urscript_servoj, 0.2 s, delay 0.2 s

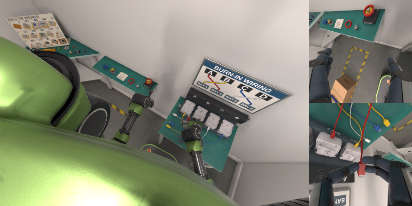R joints -35 -21 112 -45 -64 -66, 423 -61 179, 47 35 -81, -58 81 2, 7, tips 0 -11 127, 12 11 130, -12 15 131. L joints 4 -22 117 11 -71 81, 416 291 182, 38 51 -77, 19 -86 -48, 126, tips 0 75 145, 12 -74 147, -12 -74 147. Torso joints 814. Base. Camera 85 28 998, 38 20 -90, 46 -89 0
servoj([-0.6143, -0.3737, 1.9597, -0.7801, -1.1098, -1.1525]) # right
rq_move(240) # right
set_thumb([0.000, -0.011, 0.127]) # right
set_index([0.012, 0.011, 0.130]) # right
set_middle([-0.012, 0.015, 0.131]) # right
servoj([0.0655, -0.3853, 2.0460, 0.1956, -1.2475, 1.4155]) # left
rq_move(0) # left
set_thumb([0.000, 0.075, 0.145]) # left
set_index([0.012, -0.074, 0.147]) # left
set_middle([-0.012, -0.074, 0.147]) # left
set_torso([0.814])
set_base([0.000, 0.000, 0.0000])

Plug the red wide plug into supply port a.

servoj([-0.4535, -0.0859, 1.8321, -0.5566, -1.4687, -1.3517]) # right
rq_move(255) # right
set_thumb([0.000, 0.001, 0.120]) # right
set_index([0.012, 0.001, 0.124]) # right
set_middle([-0.012, 0.003, 0.124]) # right
